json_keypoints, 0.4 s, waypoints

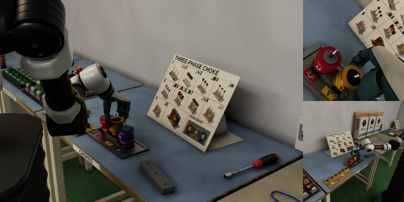R 597 -328 87, 0 -1 -100, 71 -71 1, 47, tips 15 15 124, 24 77 125, 6 78 125, -10 42 56, -22 42 51. Base. Camera -737 -308 663, 93 -10 -35, -12 -99 -1
{"arm": {"points": [597.5, -326.6, 206.7, 573.7, -304.2, 86.4, 621.1, -351.5, 86.9], "thumb": [15.0, 15.2, 124.3], "index": [24.1, 76.7, 125.4], "middle": [6.2, 77.6, 125.1], "ring": [-10.4, 42.4, 55.8], "little": [-22.0, 42.0, 50.6]}, "base": [0.0, 0.0, 0.000]}

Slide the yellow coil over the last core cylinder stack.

{"arm": {"points": [597.0, -326.8, 193.4, 578.5, -309.7, 73.2, 615.3, -346.5, 73.6], "thumb": [16.4, 39.2, 119.2], "index": [22.5, 64.8, 123.5], "middle": [6.2, 66.4, 122.2], "ring": [-10.6, 42.7, 55.6], "little": [-21.6, 42.0, 50.5]}, "base": [0.2, 0.0, 0.000]}
